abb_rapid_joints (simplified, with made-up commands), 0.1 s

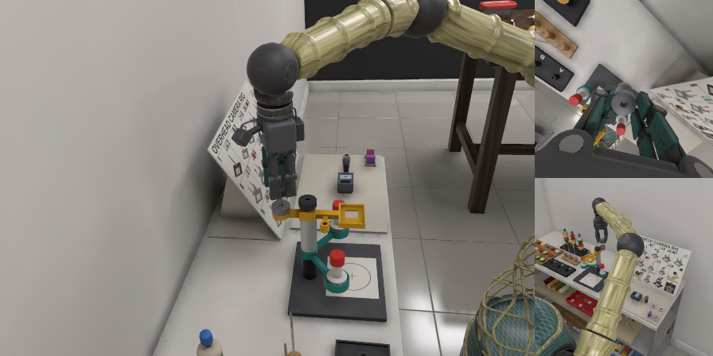R joints 117 -7 71 55 124 88 36, 823 263 1042, 1 0 -100, 36 -93 0, 35. Torso joints 493. Camera 706 971 1529, 16 -82 -55, -99 -14 -8
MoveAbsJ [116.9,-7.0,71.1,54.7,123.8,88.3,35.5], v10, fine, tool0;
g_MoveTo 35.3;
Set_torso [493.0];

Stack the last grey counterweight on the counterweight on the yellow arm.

MoveAbsJ [116.2,-6.8,71.1,55.0,123.6,87.7,35.1], v60, fine, tool0;
g_MoveTo 27.7;
